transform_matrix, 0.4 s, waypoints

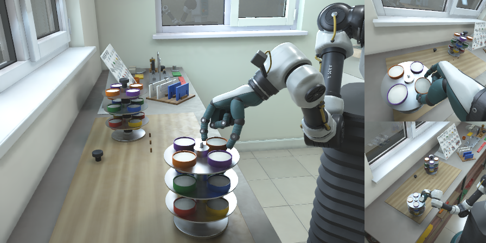R 531 -300 205, 47 -2 -88, -5 -100 0, 34, tips 15 13 125, 16 79 125, 6 45 62, -10 42 56, -22 42 51. Base. Camera 1108 23 504, -75 -55 -36, -58 81 -1
matrix: 0.880 -0.048 0.472 0.531 -0.043 -0.999 -0.021 -0.300 0.473 -0.002 -0.881 0.205; gripper: 0.034; thumb: 0.015 0.013 0.125; index: 0.016 0.079 0.125; middle: 0.006 0.045 0.062; ring: -0.010 0.042 0.056; little: -0.022 0.042 0.051
base: 0.000 0.000 0.000

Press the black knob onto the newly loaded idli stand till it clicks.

matrix: 0.880 -0.048 0.473 0.527 -0.050 -0.999 -0.009 -0.329 0.473 -0.016 -0.881 0.227; gripper: 0.037; thumb: 0.015 0.012 0.125; index: 0.015 0.083 0.125; middle: 0.006 0.044 0.073; ring: -0.010 0.041 0.064; little: -0.021 0.039 0.058
base: 0.000 0.000 0.001
